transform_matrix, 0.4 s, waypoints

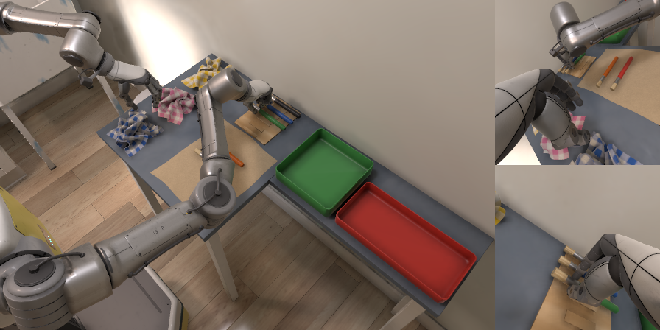R 837 -18 32, 6 0 -100, 100 -4 6, 4, tips 16 36 134, 17 64 135, 7 48 74, -11 45 65. L 544 159 153, -5 -10 -99, -86 50 0, 44, tips 14 -21 134, 25 -81 136, 6 -81 136, -11 -81 131. Base. Camera 262 -660 968, 35 44 -83, 72 -69 -7
right matrix: 0.036 0.997 0.061 0.837 0.999 -0.036 -0.001 -0.018 0.001 0.061 -0.998 0.032; gripper: 0.004; thumb: 0.016 0.036 0.134; index: 0.017 0.064 0.135; middle: 0.007 0.048 0.074; ring: -0.011 0.045 0.065
left matrix: -0.499 -0.865 -0.054 0.544 -0.860 0.502 -0.097 0.159 0.111 -0.002 -0.994 0.153; gripper: 0.044; thumb: 0.014 -0.021 0.134; index: 0.025 -0.081 0.136; middle: 0.006 -0.081 0.136; ring: -0.011 -0.081 0.131
base: 0.000 0.000 0.000

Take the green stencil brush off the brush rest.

right matrix: 0.036 0.997 0.062 0.697 0.999 -0.034 -0.037 -0.024 -0.035 0.063 -0.997 0.046; gripper: 0.000; thumb: 0.017 0.041 0.133; index: 0.018 0.060 0.134
left matrix: -0.499 -0.865 -0.053 0.544 -0.860 0.502 -0.097 0.159 0.110 -0.002 -0.994 0.153; thumb: 0.014 -0.020 0.134
